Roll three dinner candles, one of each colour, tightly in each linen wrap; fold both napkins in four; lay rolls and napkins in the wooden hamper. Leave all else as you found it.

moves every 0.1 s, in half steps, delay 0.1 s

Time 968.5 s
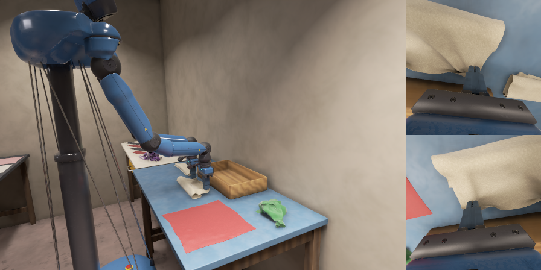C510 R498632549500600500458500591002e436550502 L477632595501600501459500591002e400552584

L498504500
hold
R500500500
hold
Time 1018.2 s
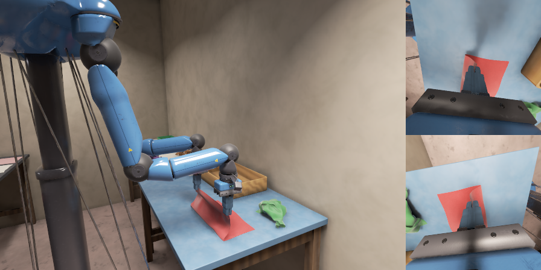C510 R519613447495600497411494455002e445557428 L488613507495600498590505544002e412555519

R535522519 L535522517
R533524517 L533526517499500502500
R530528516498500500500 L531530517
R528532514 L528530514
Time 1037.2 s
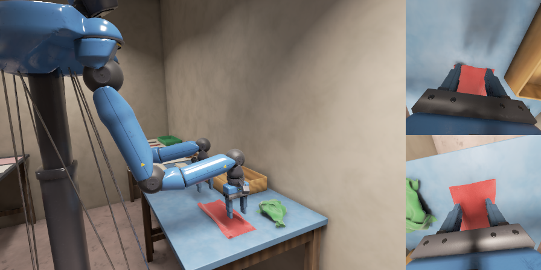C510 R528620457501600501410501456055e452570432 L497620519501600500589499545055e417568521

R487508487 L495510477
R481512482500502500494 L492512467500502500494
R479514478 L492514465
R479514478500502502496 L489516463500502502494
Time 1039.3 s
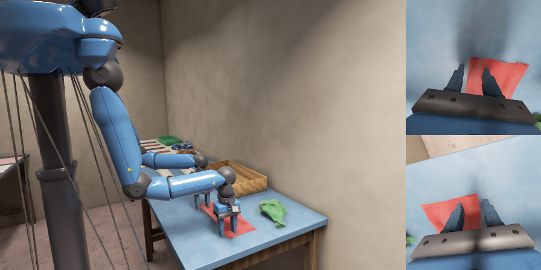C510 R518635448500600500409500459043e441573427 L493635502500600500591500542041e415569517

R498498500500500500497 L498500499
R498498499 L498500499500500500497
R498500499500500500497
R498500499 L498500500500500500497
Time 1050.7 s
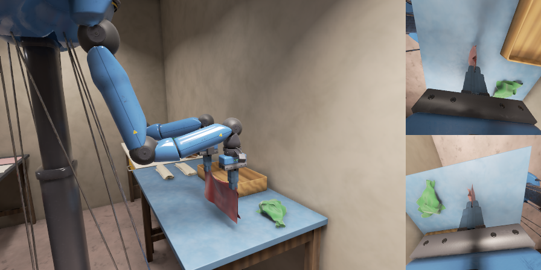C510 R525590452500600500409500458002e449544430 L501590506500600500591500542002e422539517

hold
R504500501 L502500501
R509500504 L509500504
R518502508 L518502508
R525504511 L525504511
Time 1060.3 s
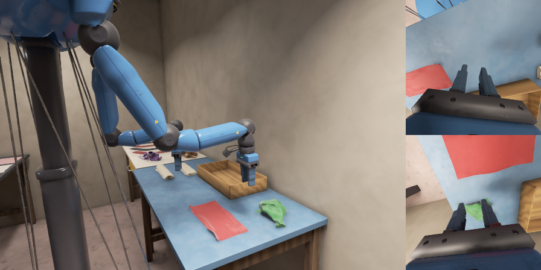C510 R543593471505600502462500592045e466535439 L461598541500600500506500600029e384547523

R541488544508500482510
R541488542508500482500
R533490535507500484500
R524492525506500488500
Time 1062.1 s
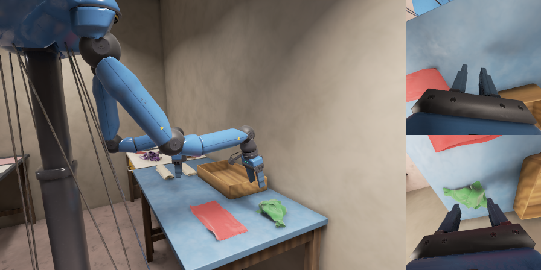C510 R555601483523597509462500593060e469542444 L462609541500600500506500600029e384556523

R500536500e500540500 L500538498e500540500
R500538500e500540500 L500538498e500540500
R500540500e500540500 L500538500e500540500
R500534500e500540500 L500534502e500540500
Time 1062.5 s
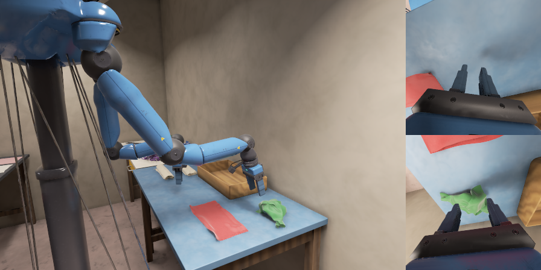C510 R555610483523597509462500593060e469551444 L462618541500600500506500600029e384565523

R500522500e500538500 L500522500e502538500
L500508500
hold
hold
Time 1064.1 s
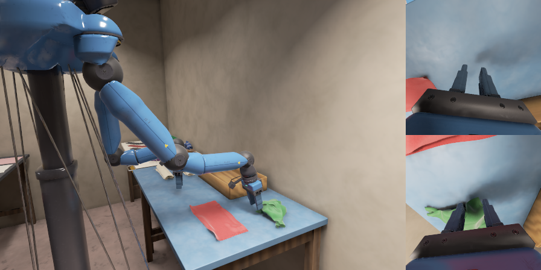C510 R555628487522597509462500593042e472555447 L462623541500600500506500600029e384572523

R505526505
R505514503
R502508501500500500497
R500500500
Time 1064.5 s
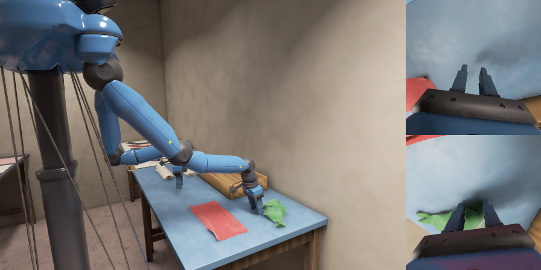C510 R556634489522597509462500593042e476552449 L462623541500600500506500600029e384572523

hold
hold
R500500500
hold
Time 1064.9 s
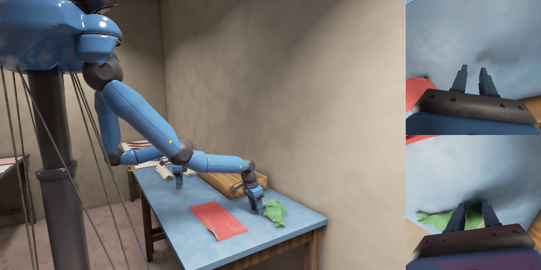C510 R556635489522597509462500593039e476552449 L462623541500600500506500600029e384572523

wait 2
R500500500
R500504500
R500506500
R502506501
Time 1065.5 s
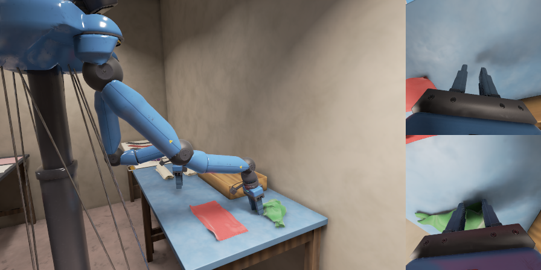C510 R557635489522597509462500593039e476551449 L462623541500600500506500600029e384572523

R502506501
hold
R502506500500502500494
hold
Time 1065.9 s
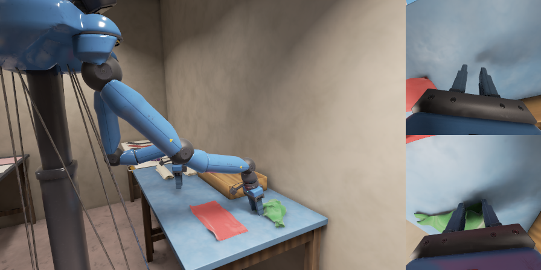C510 R557635489522597509462500592039e477550449 L461623541500600500506500600029e384572523

hold
hold
R502506500500500500494
hold
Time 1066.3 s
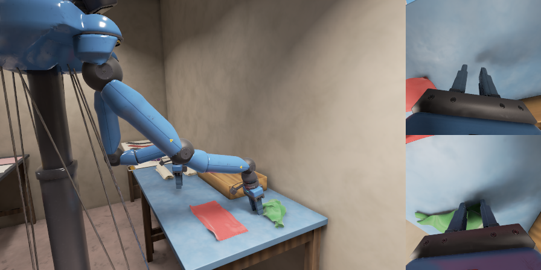C510 R557635489522597509463500593033e477550450 L461623541500600500506500600029e384572523

hold
hold
R500504500502500500494
hold
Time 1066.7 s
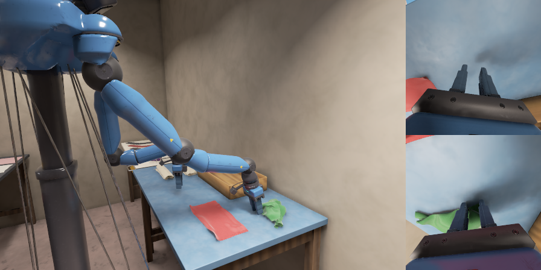C510 R557635489522597509463500593023e477550450 L461623541500600500506500600029e384572523

R500506500500500500497
L500500500
hold
hold
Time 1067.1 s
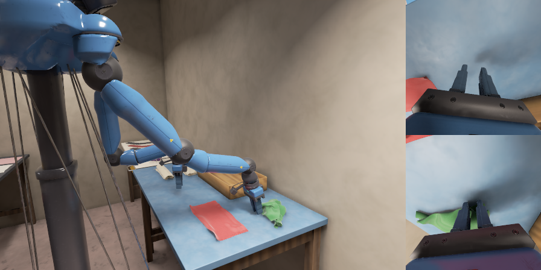C510 R557635489522597509463500593019e477550449 L461623541500600500506500600029e384572523

R500506502500500500494
hold
hold
hold
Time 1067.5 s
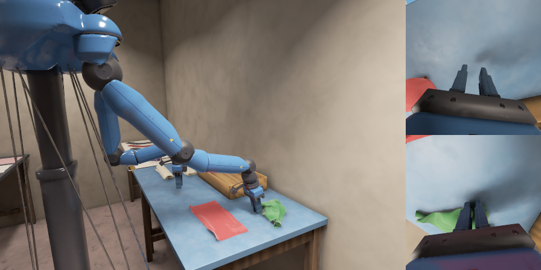C510 R557635489522597509463500593013e477550450 L461623541500600500506500600029e384572523

R500506502502500500496
hold
R500506500500500500497
hold
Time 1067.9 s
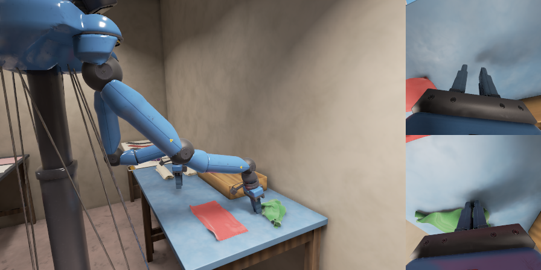C510 R557635489522597509463500593004e477550449 L461623541500600500506500600029e384572523

R499506502500500500497
hold
hold
R499506502502500500504
hold
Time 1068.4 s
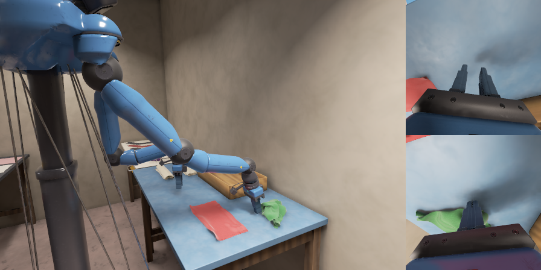C510 R557635489523597509463500593002e477550449 L461623541500600500506500600029e384572523

hold
hold
R499508502
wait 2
R499504502 L502498500
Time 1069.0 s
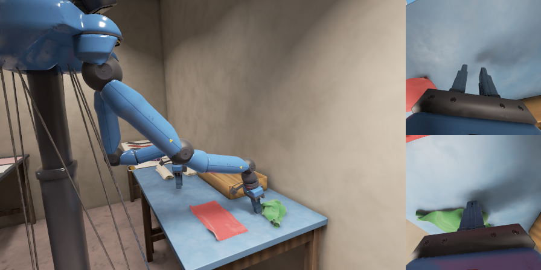C510 R557635489523597509463500593002e477551449 L461623541500600500506500600029e384572523

R499492502e505480503 L502486501e500484500
R499474502e505462503 L500470502e500466500
R500456502500500500500e502454501 L500456500e500456500
R498446499e498460499 L498446499e500458500
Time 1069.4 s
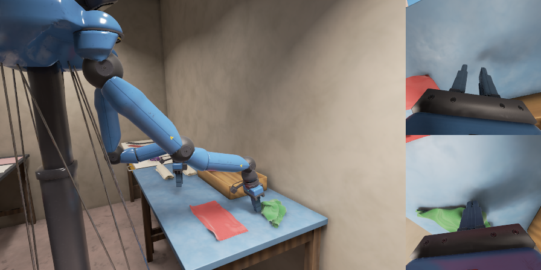C510 R557633489522597509463500593002e477547450 L462620542500600500506500600029e384568523

R500444498e495462497 L498446499e500458500
R500454498e500460498 L500456500e500460500
R500460500e502458500 L500460500e500460500
R500460502e500458500 L500458500e500458500
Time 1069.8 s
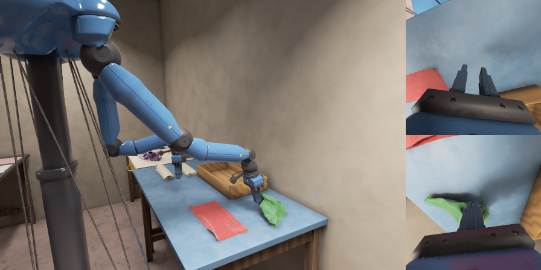C510 R557621489522597509463500593002e476538449 L461609541500600500506500600029e384559523

R500460500e502458501 L500460500e500458500
R500462500e502456501 L500464500e500458500
R500472500e507454503 L500472500e500460500
R498486500e505472503 Le498478500
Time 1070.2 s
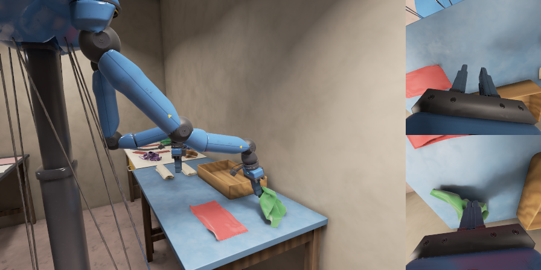C510 R557613489522597509463500593002e477529449 L462600541500600500506500600029e384550523

hold
R500500500
L500498500
hold
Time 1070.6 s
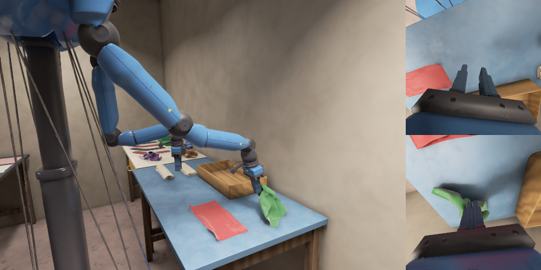C510 R557611489522597509463500593002e477525450 L462599541500600500506500600029e384547523

hold
hold
R500498500
R500492500
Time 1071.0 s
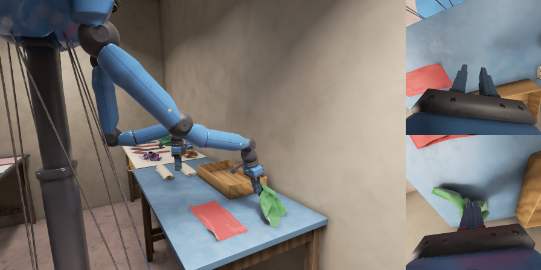C510 R557611489522597509463500593002e477525450 L462599541500600500506500600029e384547523

R498482500501500496500
R494466499504500491500
R490450500506500488500
R488436501505498486500
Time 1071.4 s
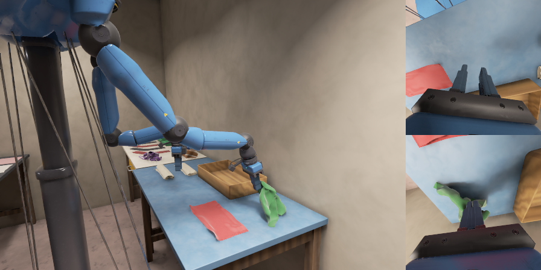C510 R556606489527596511463500593002e473529447 L462599541500600500506500600029e384547523

R488430501505498485500
R488428501507500484500
R486428501509500484500
R484428502508500482500
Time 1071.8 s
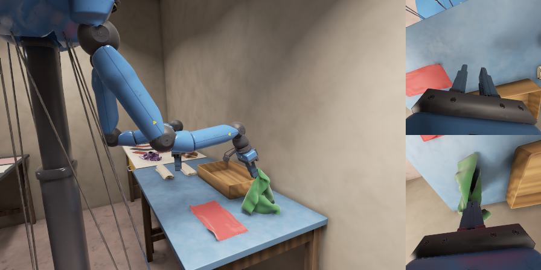C510 R553590489538591516462500593002e462537443 L462599541500600500506500600029e384547523

R482428504508500480500
R479428505509500477500
R475428508509500477500
R477428507509500477500
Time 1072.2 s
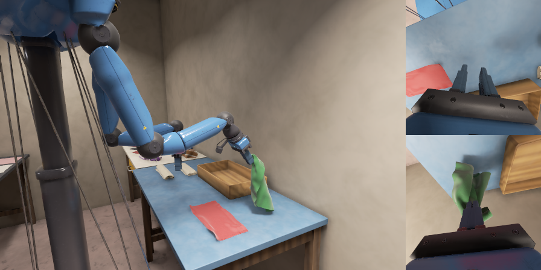C510 R549575490551583521462500592002e452541439 L462599541500600500506500600029e384547523

R477428507509500477500
R475430506509500477500
R475430506509500477500
R471432509509500477500
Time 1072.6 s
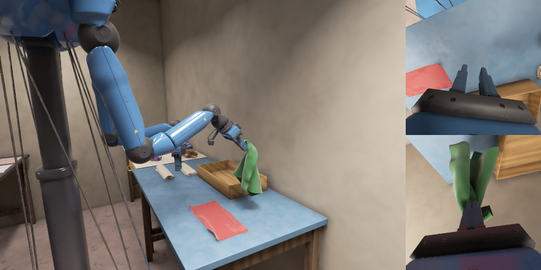C510 R543559491565572526462500592002e444544435 L462599541500600500506500600029e384547523

R467434508510500479500
R461438509510500479500
R458442512508500480500
R454442513508500480500
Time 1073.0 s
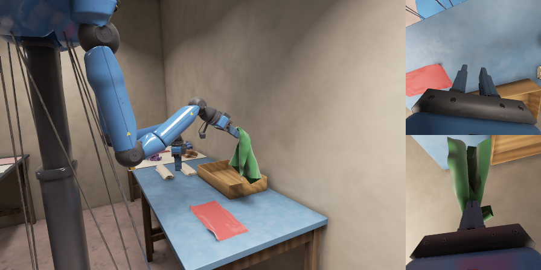C510 R535545493575558531462500593002e436546431 L462599541500600500506500600029e384547523

R453442511508500480500
R453444511508500482500
R452446513508500482500
R450448516508500482500
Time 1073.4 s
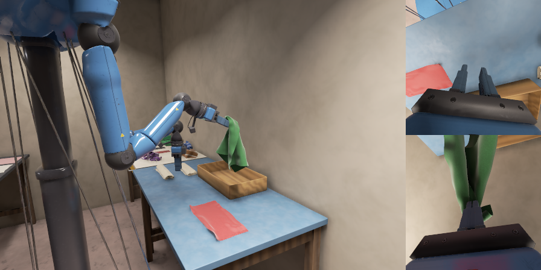C510 R525532496583545534462500593002e429547427 L462599541500600500506500600029e384547523

R448454516507500484500
R451464518506500488500
R457472518504500491500
R468482514503500493500
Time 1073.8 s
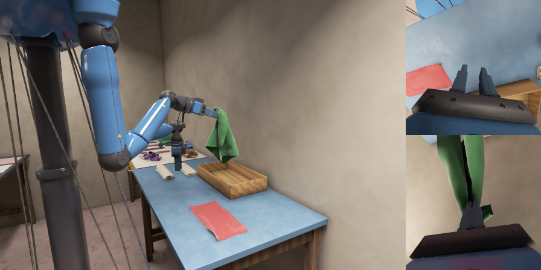C510 R514523500587534535463500593002e426547424 L462599541500600500506500600029e384547523

R479490509503500495500
R491496504
R498498500
hold
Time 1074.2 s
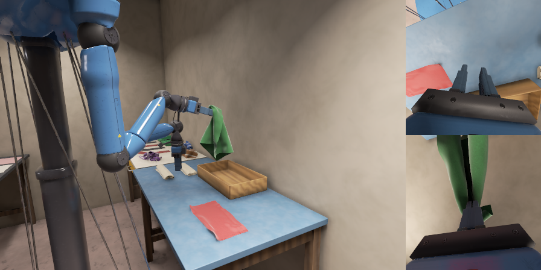C510 R510521501588531536463500593002e425547423 L462599541500600500506500600029e384547523

hold
hold
hold
B500504500
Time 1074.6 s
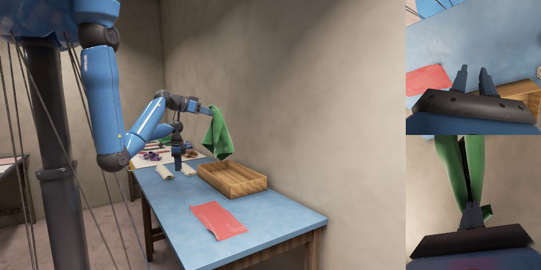C510 R510521501588531536463500593002e425547423 L462599541500600500506500600029e384547523

B500513500
B500523500
B500532500
B500541500
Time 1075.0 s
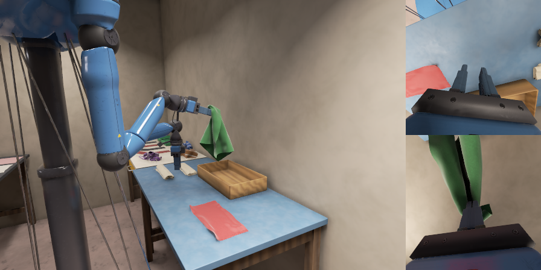C510 R508521506588531536462499593002e423547428 L459598547499600501506499600029e382547527

B500547500
B500550500
B500551500
B500550500
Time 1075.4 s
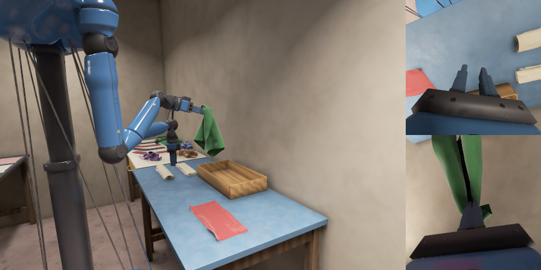C510 R499521528588531536463500593002e415547446 L451599568500600500506500600029e375547546

B500546500
B500541500
B500534500
B500526500
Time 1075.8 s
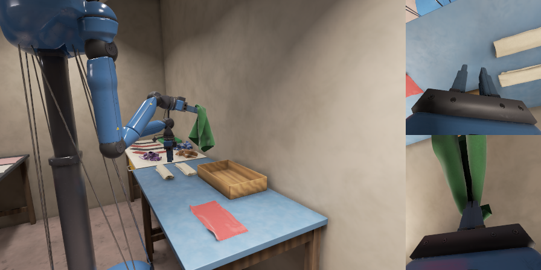C510 R492521546588531536463500593002e408547465 L443599586500600500506500600029e367547565

B500515500
hold
hold
hold
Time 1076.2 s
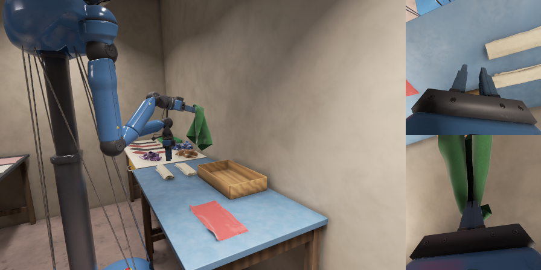C510 R490521551588531535463500593002e405547472 L441599591500600500506500600029e364547572

hold
hold
hold
hold
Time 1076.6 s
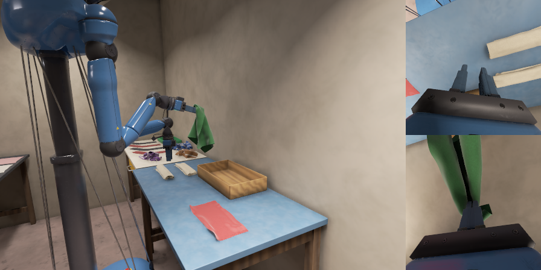C510 R490521550588531536463500593002e405547472 L442599590500600500506500600029e364547571

hold
hold
hold
hold
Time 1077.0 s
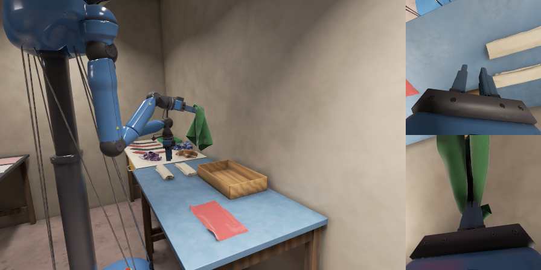C510 R490521550588531536463500593002e405547472 L442599590500600500506500600029e364547572

hold
hold
hold
hold
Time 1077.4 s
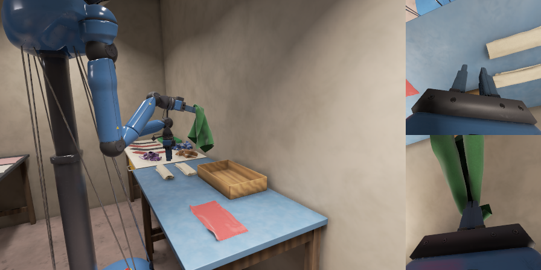C510 R490521550588531536463500593002e405547472 L442599590500600500506500600029e364547572

hold
hold
hold
hold
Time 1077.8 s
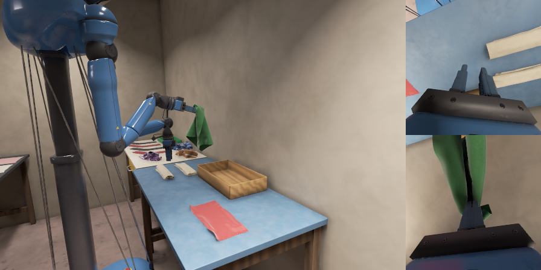C510 R490521550588531536463500593002e405547472 L442599590500600500506500600029e364547572

hold
hold
hold
hold
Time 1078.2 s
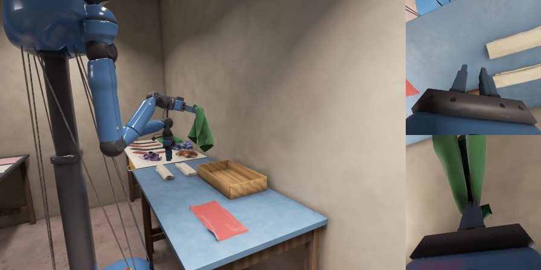C510 R490521550588531536463500593002e405547472 L442599590500600500506500600029e364547572

hold
hold
hold
hold
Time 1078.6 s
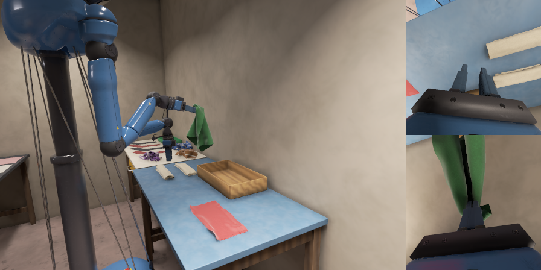C510 R490521550588531536463500593002e405547472 L442599590500600500506500600029e364547572

hold
hold
hold
hold
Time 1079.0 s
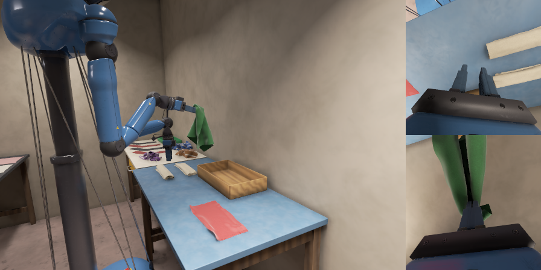C510 R490521550588531536463500593002e405547472 L442599590500600500506500600029e364547572

hold
hold
hold
hold
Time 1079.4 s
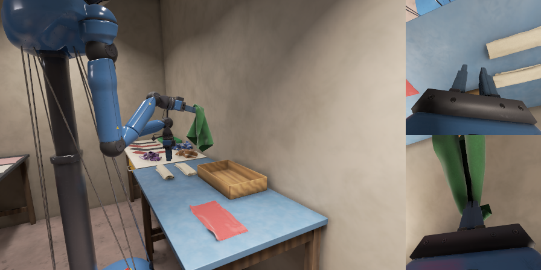C510 R490521550588531536463500593002e405547472 L442599590500600500506500600029e364547572

hold
hold
hold
hold
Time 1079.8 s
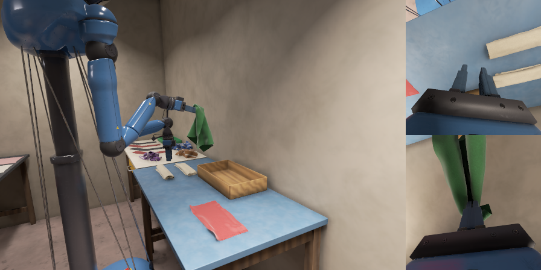C510 R490521550588531536463500593002e405547472 L442599590500600500506500600029e364547572

hold
hold
hold
hold
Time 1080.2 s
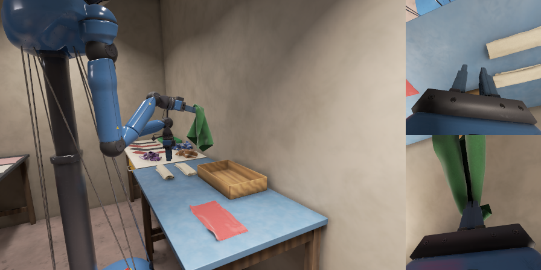C510 R490521550588531536463500593002e405547472 L442599590500600500506500600029e364547572

hold
hold
hold
hold
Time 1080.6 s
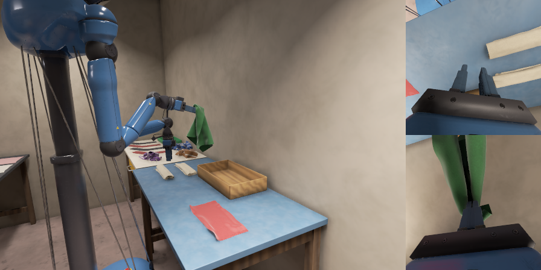C510 R490521550588531536463500593002e405547472 L442599590500600500506500600029e364547572

hold
hold
hold
hold
L502494501499498496500
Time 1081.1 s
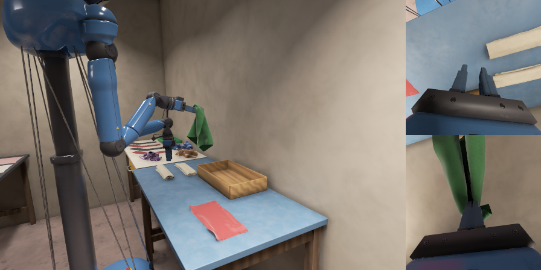C510 R490521550588531536463500593002e405547472 L442599590500600500506500600029e364547572

L505486503498496492503
L510474506498494484500
L514464509497492478506
L517456510496490472500
